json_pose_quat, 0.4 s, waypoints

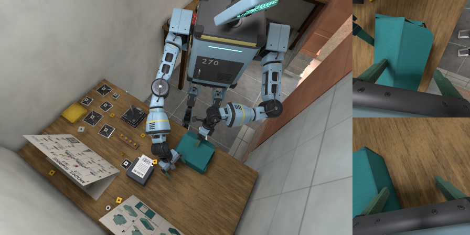R 642 -137 58, 19 50 -85, 82 -56 -14, 110. L 456 -27 119, 28 -15 -95, -88 36 -31, 110. Base. Camera 917 -154 1116, -50 -3 -86, -16 98 6
{"right": {"position": [0.642, -0.137, 0.058], "rotation": [0.184, -0.858, -0.433, -0.207], "gripper": 0.110}, "left": {"position": [0.456, -0.027, 0.119], "rotation": [0.076, -0.547, 0.822, -0.140], "gripper": 0.110}, "base": [0.000, 0.000, 0.000]}

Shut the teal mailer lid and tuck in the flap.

{"left": {"position": [0.481, -0.038, 0.112], "rotation": [0.065, -0.549, 0.824, -0.123]}}
